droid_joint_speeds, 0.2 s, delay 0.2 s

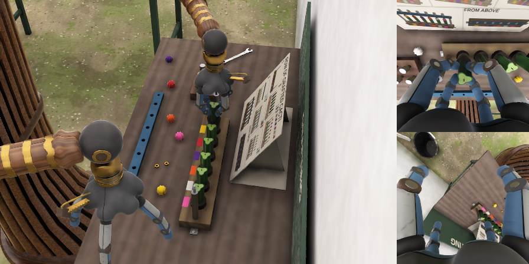R joints 86 94 -82 104 96 -97 -71, 558 -594 380, 0 0 -100, 0 100 0, 195, tips 0 -110 179, 109 0 179, 0 109 179, -109 0 179. L joints 35 75 -94 99 -106 89 20, 672 91 147, 0 0 -100, 71 -71 0, 27, tips 0 23 179, 25 0 179, 0 -24 180, -23 0 178. Torso joints 415. Base. Camera 858 -1196 1328, -13 69 -71, 99 17 -2

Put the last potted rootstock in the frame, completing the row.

[0.00, 0.00, 0.00, 0.00, 0.00, 0.00, 0.00, 0.00, 0.000, 0.000, 0.000, 0.000, 0.000, 0.000, 0.000, 0.000, 0.000, 0.000, 0.000, 0.000, 0.00, -0.09, -0.11, -0.08, -0.11, -0.11, -0.04, 0.93, 0.000, 0.000, 0.000, 0.000, 0.000, 0.000, 0.000, 0.000, 0.000, 0.000, 0.000, 0.000, 0.000, 0.000, 0.000, 0.00]
